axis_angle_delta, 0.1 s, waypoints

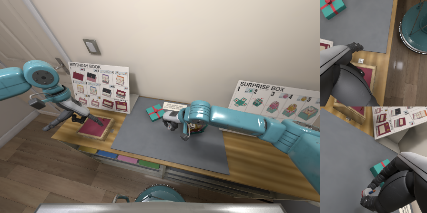R 440 -48 100, -1 -2 -100, 64 77 -2, 6, tips 16 32 124, 15 61 126, 7 45 63. L 377 350 203, -47 44 -76, -40 66 63, 96, tips 17 31 114, 27 -143 97, 5 -40 64. Base. Head 0 50. Camera 170 0 594, 64 0 -77, 0 -100 0

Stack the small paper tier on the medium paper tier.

right position: 1.6 -4.6 0.4; rotation: -0.12 0.06 -0.99 2.0; gripper: 0.0; thumb: 0.1 0.8 -0.2; index: 0.1 -0.8 -0.2; middle: 0.0 0.0 0.0
left position: 0.0 0.0 0.0; rotation: 0.74 -0.27 0.62 0.2; gripper: 9.6; thumb: 0.0 0.1 0.0; index: 0.0 0.0 0.0; middle: 0.0 0.0 0.0
base: 0.0 0.0 0.0
head: 0.2 0.0
